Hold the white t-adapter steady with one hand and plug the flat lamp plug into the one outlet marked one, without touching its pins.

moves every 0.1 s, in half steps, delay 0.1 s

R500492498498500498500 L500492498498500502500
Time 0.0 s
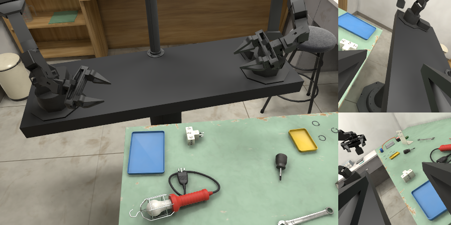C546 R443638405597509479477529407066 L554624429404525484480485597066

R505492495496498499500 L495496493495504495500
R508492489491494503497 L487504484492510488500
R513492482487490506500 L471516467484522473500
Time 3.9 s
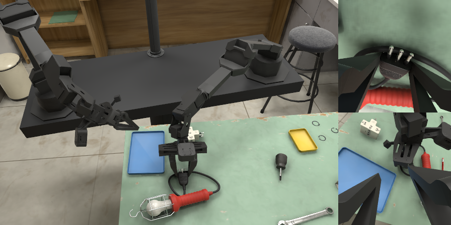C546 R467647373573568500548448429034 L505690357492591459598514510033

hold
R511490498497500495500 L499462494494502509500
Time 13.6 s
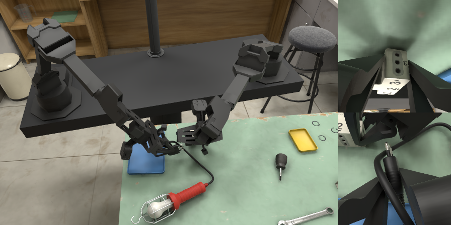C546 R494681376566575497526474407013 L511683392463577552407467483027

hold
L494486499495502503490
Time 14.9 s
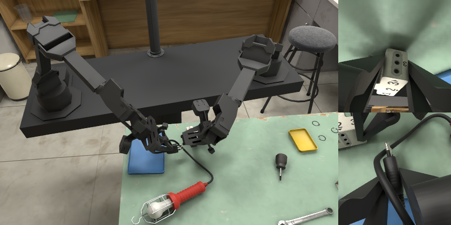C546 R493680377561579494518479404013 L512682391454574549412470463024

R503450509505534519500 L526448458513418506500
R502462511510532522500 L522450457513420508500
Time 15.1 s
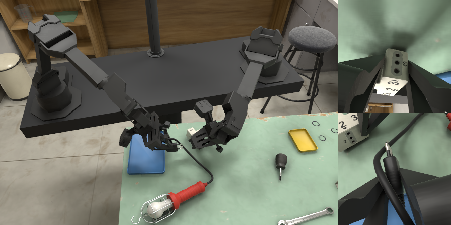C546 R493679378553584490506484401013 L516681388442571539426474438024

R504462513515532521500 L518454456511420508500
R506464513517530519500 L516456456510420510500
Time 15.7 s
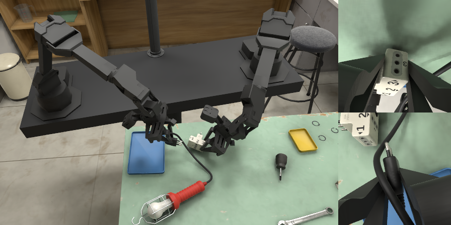C546 R492676382534594493482500402013 L520681379425566505481486403024

R519500507508510503500 L499496471501476504500
R519500505506508501500 L499494480
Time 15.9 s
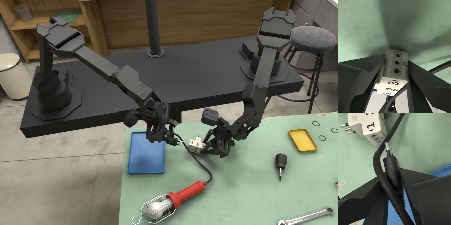C546 R493677383532595495479502402013 L520682377424565499490488401024

R518498501504506499500 L500494488496496501500
R514494498
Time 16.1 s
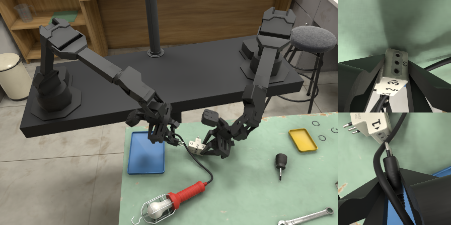C546 R494679384530595497476504403013 L520682376424564497494488401024

hold
R512486500 L499494492
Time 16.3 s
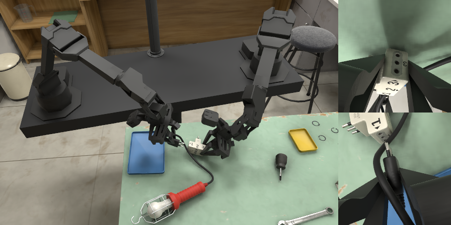C546 R494680384530595497476505403013 L520682375424564496494487401024

hold
hold
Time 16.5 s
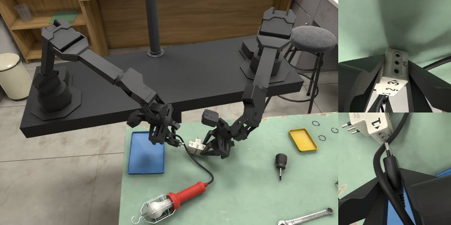C546 R494680384530595497476505403013 L520682375423564496494487401024

R511464498495500495500
R510444500493498493500
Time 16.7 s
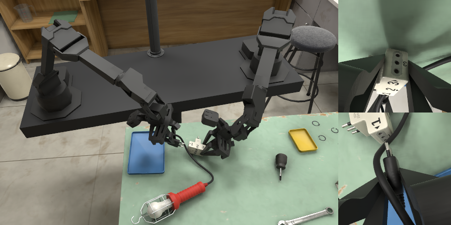C546 R494680384530595497476505403013 L520682375423564496494487401024

R512430500489496494500
R518414503487494494500
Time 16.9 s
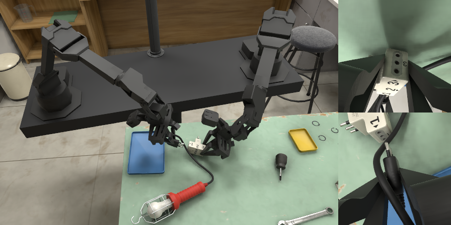C546 R494680384529596497476504403013 L520682375423564496494487401024

R525404506485494493500
R529408511487494494500
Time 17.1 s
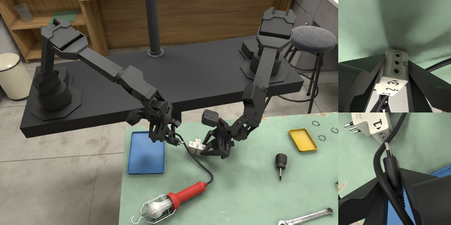C546 R494678384528596496477502403013 L520682375423564496494487401024

R534428516491496494500
R535450518495496495500
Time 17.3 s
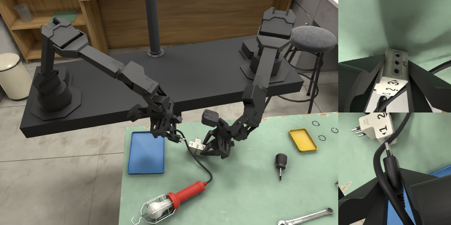C546 R495674384527596494478500402013 L520682375423564496494487401024

R535464520
R531478520
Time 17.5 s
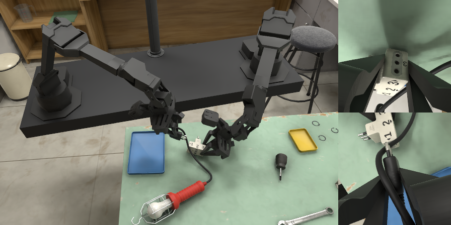C546 R497671385527596492479498402013 L520682375423564496494487401024

R522486514
R513484506498500498500
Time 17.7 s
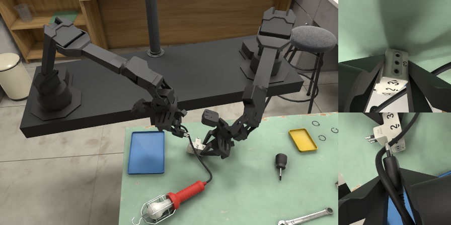C546 R498671387527596492480498402013 L520682375423564496494487401024

hold
hold
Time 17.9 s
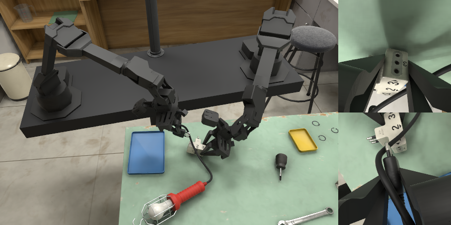C546 R499671387527596492480498402013 L520682375423564496494487401024

hold
R508482501499500494500
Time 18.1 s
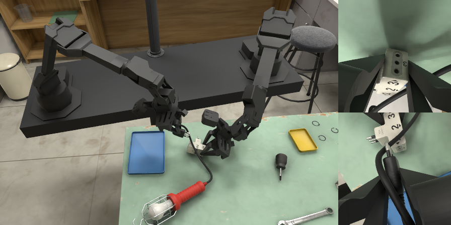C546 R499671387527596492480498402013 L520682375423564496494487401024

R504486499
R500502498
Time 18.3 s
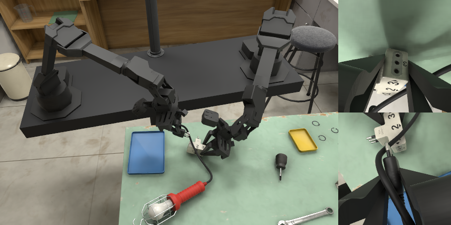C546 R499671387527596492479498402013 L520682375423564496494487401024

R494518497501500496500
R493526493
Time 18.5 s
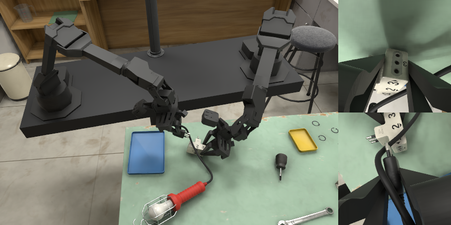C546 R499672387527596493480498402013 L520682375423564496495487401024

R491530490
R490530488
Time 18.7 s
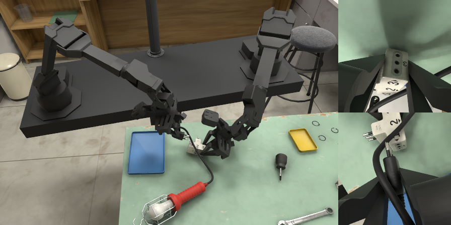C546 R498675387528596493480499402013 L520682375423564496495487401024

R490528486
R494518487
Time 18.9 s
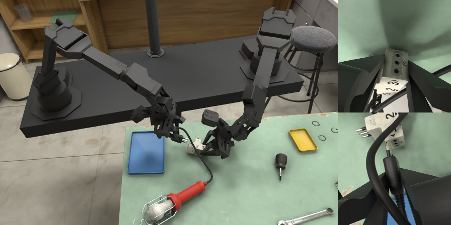C546 R497678386528596493480499402013 L520682375423564496495487401024

R498510489
R505500493
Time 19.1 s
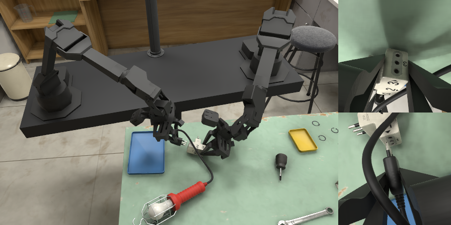C546 R496680385528596493480499402013 L520682375423564496495487401024

R513492496498500498500
hold
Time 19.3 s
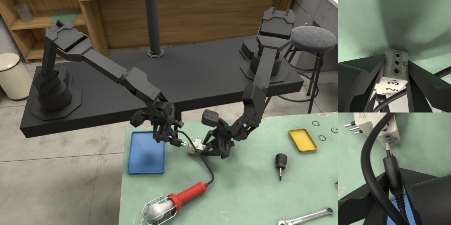C546 R496681385528596493480499402013 L520682375423564496495487401024

R515482496
hold
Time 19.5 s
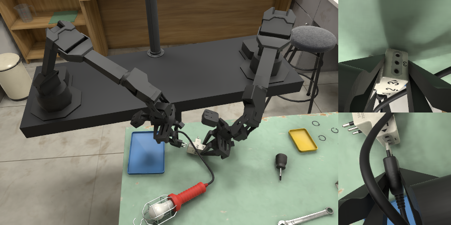C546 R496682385527596493480499402013 L520682375423564496495487401024

hold
hold
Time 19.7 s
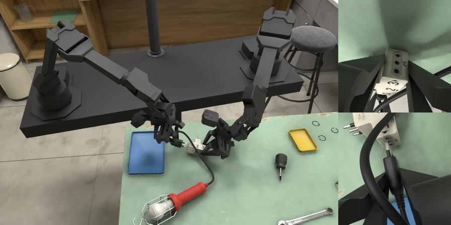C546 R496682385527596493480499402013 L520682375423564496495487401024

hold
hold
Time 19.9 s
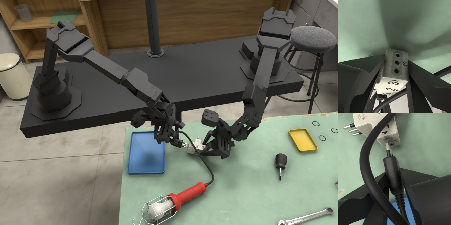C546 R496682385527596493480499402013 L520682375423564496495487401024

R507488495
R505490493499502496500
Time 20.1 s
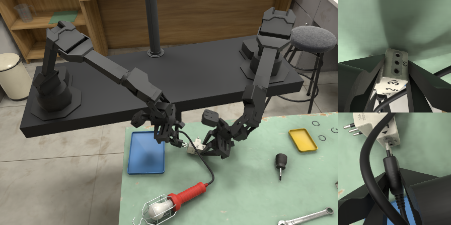C546 R497682385527596493480499402013 L520682375423564496495487401024

R508488491
R508486491
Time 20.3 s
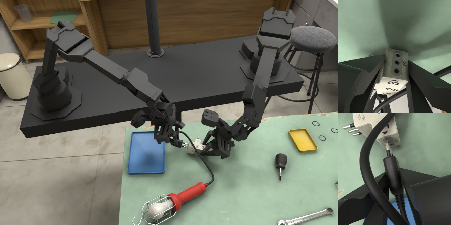C546 R497682385527596493480499402013 L520682375423564496495487401024

hold
R509482493499500494500
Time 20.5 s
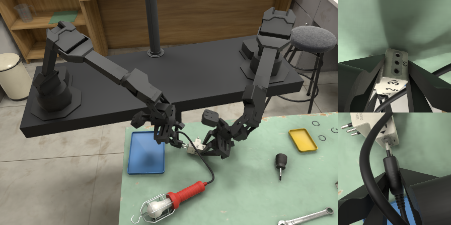C546 R496682384527596493480499402013 L520682375423564496495487401024

hold
hold
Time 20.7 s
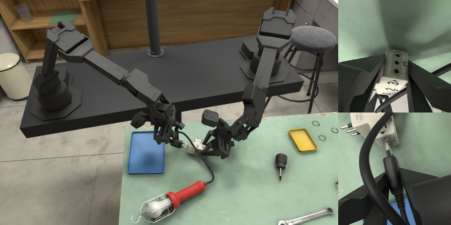C546 R496682384527596493480499402013 L520682375423564496495487401024

R511482494497500493500 L499486494
R515480494495500493500 L497482495496500501500
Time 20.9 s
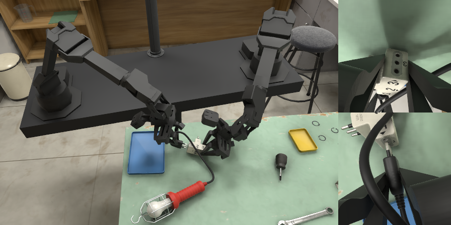C546 R497682384528596493480499402013 L520682375423564496495487401024

R519482497 L494482497
R522482502 L492482499496502501500
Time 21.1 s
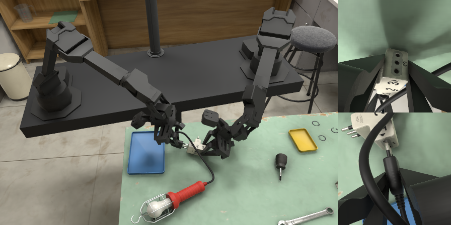C546 R497682384528596493480499402013 L520682375423564496495487401024

R528482505 L487486504
R532482505497498493500 L480488511498506502500
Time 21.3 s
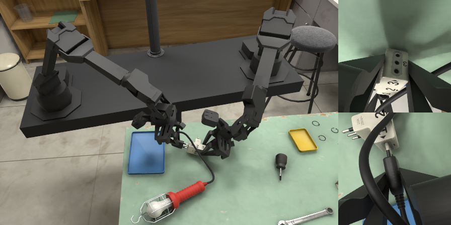C546 R498682384528596492480498402013 L520682375423564496495487401024

R543478509497496491500 L470494521498508500500
R556472518496494487500 L455504537500512500500
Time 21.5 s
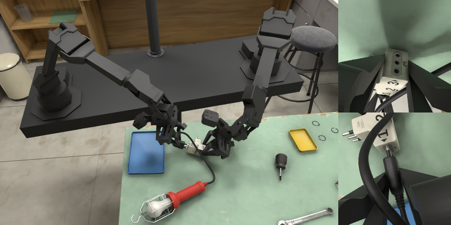C546 R499682384528596492479498402013 L520682375423564496495487401024

R583460535494490479500 L425522570504522499500
R605448552493488472500 L395540602509532495500
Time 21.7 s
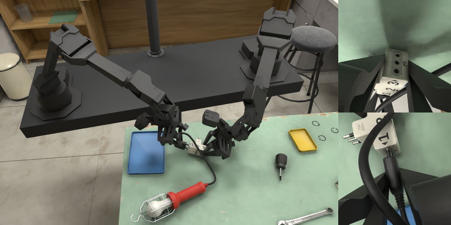C546 R500683383529595492480498402013 L521682375423564495495487401024

R604444556493486472500 L390544609509534495500
R590446558494488475500 L389542605507534497500
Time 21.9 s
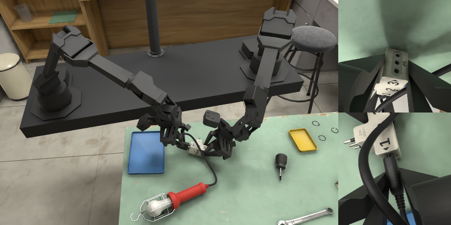C546 R503682382531595491480497402013 L522682375424564495496488401025

R553464546498492486500 L412524574502526498500
R518480527501498496500 L445506539498516502500
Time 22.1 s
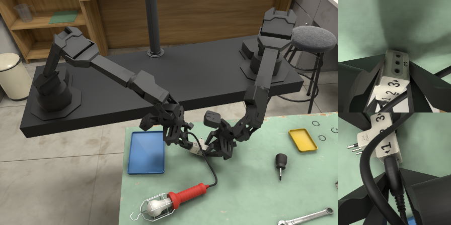C546 R505681382533594490481497402013 L522682375424565496496488401024

R499486516504500503500 L467492517495508503500
R485492507505502507500 L484482499493502503500
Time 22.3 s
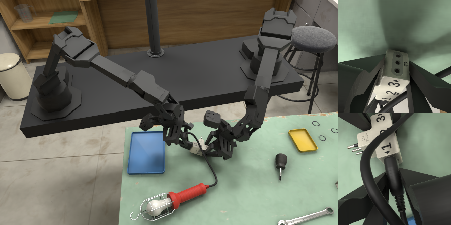C546 R505681382533594490481497402013 L522682375424565496495488401024

R472502499505504509500 L502482486495498503500
R468508495505506509500 L516482478496494501500
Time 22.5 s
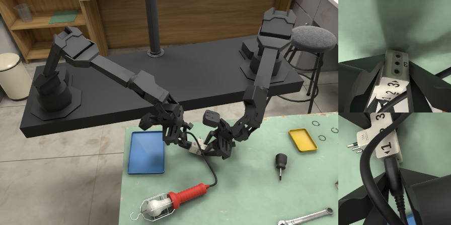C546 R504682383531595492481497402013 L521682375424564496494487401024

R481500495503504505500 L509480483496496501500
R496486497500504500500 L498478489495498503500
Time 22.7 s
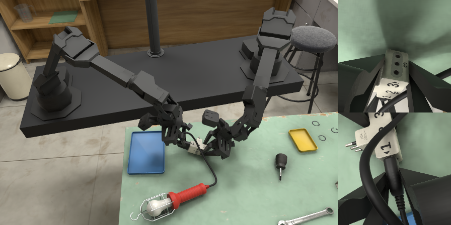C546 R503683383529595492481498402013 L520682376424564496494487401024

R503480496 L497478491
hold
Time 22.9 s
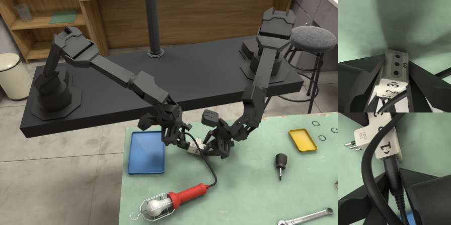C546 R502683383529596493481498402013 L520682376424564496494487401024

R505480497501504496500
hold
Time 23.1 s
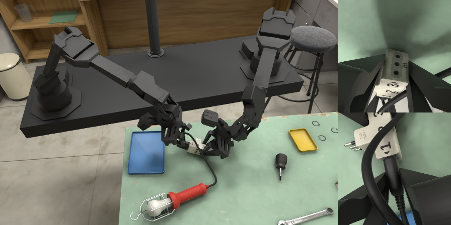C546 R502683383528596492481498402013 L520682376423564496494487401024

hold
R534472514496498489500 L467498525500508500500
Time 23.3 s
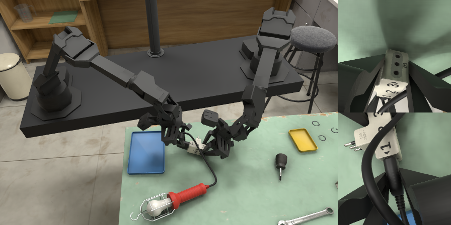C546 R502683383528596493481498402013 L520682376423564496494487401024

R560462531493492483500 L435518558504518499500
R585452549492488476500 L407536596507528497500
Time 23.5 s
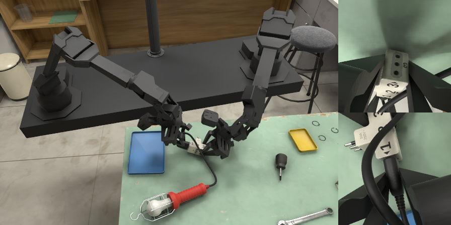C546 R502683383528596493481498402013 L520682376423564496494487401024

R604442569491484470500 L379550627511536496500
R603440576493484470500 L369554636511540494500
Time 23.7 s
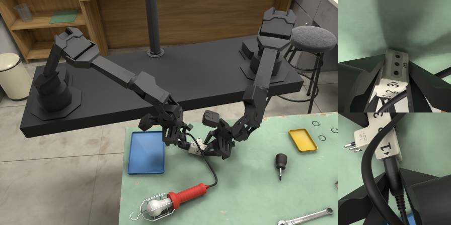C546 R504683382529595491482497402013 L521682375423564496495488401024

R593444575 L372550630509540495500
R505476497499500496500 L497476493495500503500
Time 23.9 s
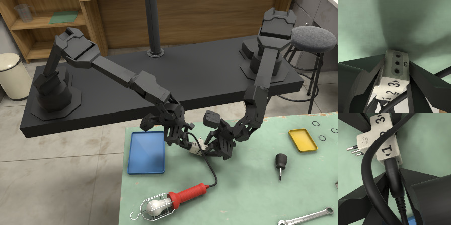C546 R505682382531595490482496402013 L521682375423564495496488401024

hold
hold
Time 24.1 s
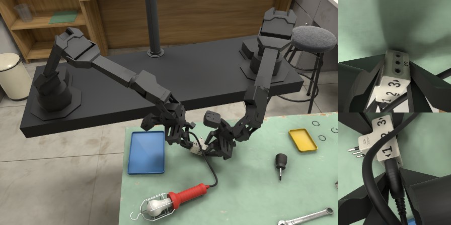C546 R506681382532594490483496402013 L522682375423564496496489401025

hold
hold
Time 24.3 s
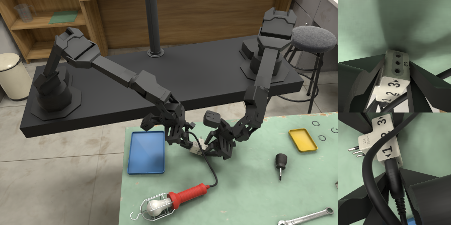C546 R506681382532594490483496402013 L522682375423564496496488401024

hold
hold
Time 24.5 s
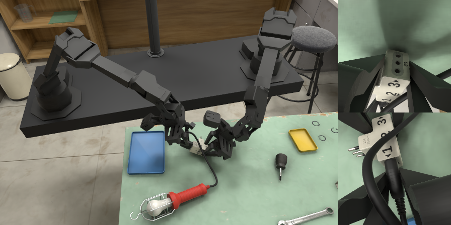C546 R506681382532594490483496402013 L522682375423564496496488401024

hold
hold
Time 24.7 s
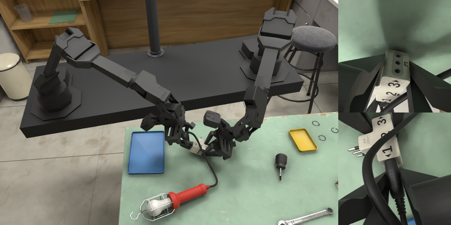C546 R506681382532594490483496402013 L522682375423564496496488401024

R499482496498502498510
R499482496498502498508
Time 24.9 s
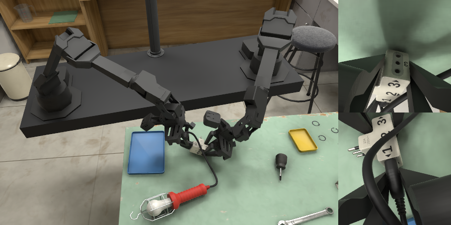C546 R506681382532594490483496402013 L522682375423564496496488401024

hold
hold
hold
